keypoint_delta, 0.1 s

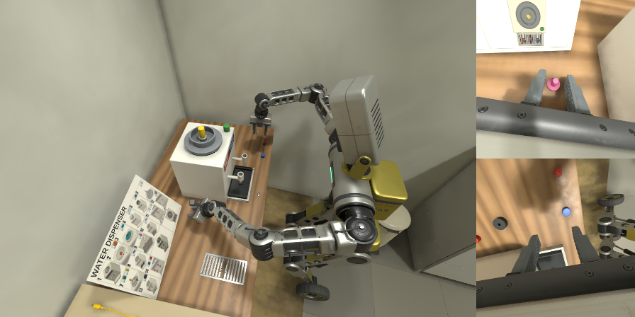R 110 881 945, 1 100 0, 98 -1 -21, 50. L -240 1029 533, -68 69 27, 37 0 93, 31. Base. Camera 1066, -1 76 65, 100 1 0

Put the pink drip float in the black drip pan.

R500500500 L500508500
